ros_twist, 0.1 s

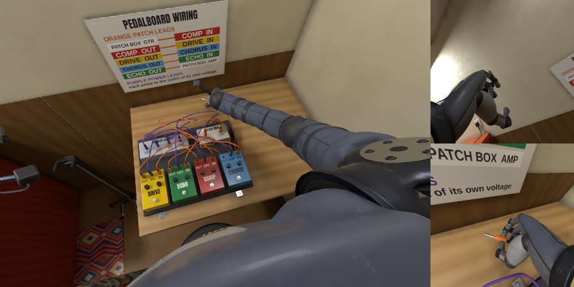R 685 -263 43, 36 28 -89, 61 -79 0, 2, tips 18 34 106, 19 57 108, 6 45 63, -10 42 57, -22 41 51. L 521 286 439, 87 0 -50, -50 0 -87, 33, tips 15 -13 110, 15 -80 110, 7 -43 74, -10 -40 66, -21 -39 60. Base. Head -25 61. Camera 110 -28 739, 45 -21 -87, -42 -91 0

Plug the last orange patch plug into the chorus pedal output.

right_twist: {linear: {x: 0.000, y: -0.009, z: 0.005}, angular: {x: 0.00, y: 0.00, z: 0.00}}
right_gripper: {position: 0.000}
right_thumb: {thumb_x: 0.000, thumb_y: 0.020, thumb_z: -0.018}
right_index: {index_x: 0.008, index_y: -0.019, index_z: -0.016}
right_middle: {middle_x: 0.000, middle_y: 0.000, middle_z: 0.000}
right_ring: {ring_x: 0.000, ring_y: 0.000, ring_z: 0.000}
right_little: {little_x: 0.000, little_y: 0.000, little_z: 0.000}
left_twist: {linear: {x: 0.000, y: 0.000, z: 0.000}, angular: {x: 0.00, y: 0.00, z: 0.00}}
left_gripper: {position: 0.034}
left_thumb: {thumb_x: 0.000, thumb_y: 0.000, thumb_z: 0.000}
left_index: {index_x: 0.000, index_y: 0.000, index_z: 0.000}
left_middle: {middle_x: 0.000, middle_y: 0.000, middle_z: 0.000}
left_ring: {ring_x: 0.000, ring_y: 0.000, ring_z: 0.000}
left_little: {little_x: 0.000, little_y: 0.000, little_z: 0.000}
cmd_vel: {linear: {x: 0.000, y: 0.000}, angular: {z: 0.00}}
head: {pan: 0.00, tilt: 0.00}
